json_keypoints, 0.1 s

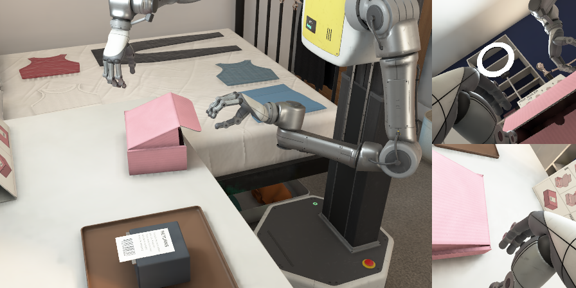R 690 -198 961, -23 -17 -96, 70 66 -28, 55, tips 13 15 134, 25 86 135, 7 87 135, -11 87 131. L 490 67 908, 90 -9 -43, -43 5 -90, 34, tips 14 -26 134, 25 -76 136, 6 -76 135, -11 -76 131. Base. Camera 948 1263 1578, -31 -80 -51, -94 35 1
{"right": {"points": [717.3, -178.5, 1075.9, 663.4, -223.0, 971.4, 715.7, -173.9, 950.3], "thumb": [12.8, 15.5, 134.1], "index": [24.9, 86.3, 135.3], "middle": [6.5, 86.6, 135.4], "ring": [-11.1, 87.0, 131.2]}, "left": {"points": [382.0, 77.6, 960.1, 478.1, 67.8, 884.0, 501.2, 65.4, 932.5], "thumb": [14.5, -25.6, 133.8], "index": [24.8, -75.5, 135.8], "middle": [6.3, -75.6, 135.0], "ring": [-11.4, -76.4, 131.1]}, "base": [0.0, 0.0, 0.000]}

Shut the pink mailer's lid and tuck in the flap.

{"right": {"points": [731.8, -150.1, 1067.3, 675.3, -203.5, 967.5, 729.5, -151.3, 940.8], "thumb": [12.4, 13.2, 134.1], "index": [24.8, 88.6, 135.3], "middle": [6.6, 88.8, 135.4], "ring": [-11.1, 89.2, 131.2]}, "left": {"points": [376.8, 49.1, 920.4, 482.3, 33.1, 859.4, 498.0, 30.8, 910.5], "thumb": [14.4, -25.4, 133.8], "middle": [6.3, -74.9, 134.8], "ring": [-11.4, -76.6, 131.1]}, "base": [0.0, -0.1, 0.000]}
